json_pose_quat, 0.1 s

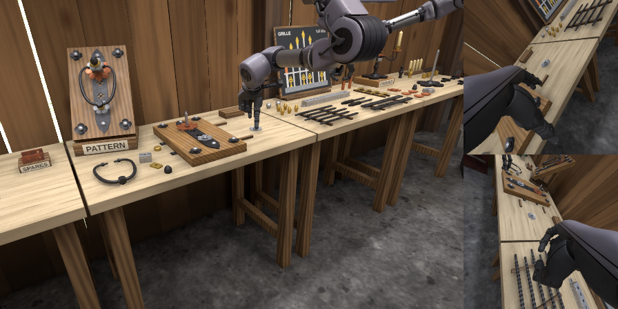R 230 -299 1032, 0 0 -100, 62 78 0, 7, tips 15 31 109, 22 61 110, 5 44 74, -11 40 66, -27 37 60. L 160 220 974, 0 0 -100, -88 48 0, 96, tips 15 12 123, 26 -105 124, 5 -106 125, -11 -40 66, -27 -38 60. Base. Camera -668 814 1323, 78 -46 -43, -52 -85 -3
{"right": {"position": [0.230, -0.299, 1.032], "rotation": [0.001, 0.329, 0.944, 0.001], "gripper": 0.007, "thumb": [0.015, 0.031, 0.109], "index": [0.022, 0.061, 0.110], "middle": [0.005, 0.044, 0.074], "ring": [-0.011, 0.040, 0.066], "little": [-0.027, 0.037, 0.060]}, "left": {"position": [0.160, 0.220, 0.974], "rotation": [0.001, -0.510, 0.860, 0.000], "gripper": 0.096, "thumb": [0.015, 0.012, 0.123], "index": [0.026, -0.105, 0.124], "middle": [0.005, -0.106, 0.125], "ring": [-0.011, -0.040, 0.066], "little": [-0.027, -0.038, 0.060]}, "base": [0.000, 0.000, 0.000]}

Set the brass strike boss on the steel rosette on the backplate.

{"right": {"position": [0.231, -0.299, 1.032], "gripper": 0.006, "thumb": [0.016, 0.031, 0.108], "index": [0.022, 0.061, 0.109], "little": [-0.027, 0.038, 0.059]}, "left": {"position": [0.171, 0.231, 0.972], "thumb": [0.015, 0.010, 0.124], "index": [0.026, -0.104, 0.125], "middle": [0.005, -0.104, 0.125], "ring": [-0.011, -0.040, 0.067]}}
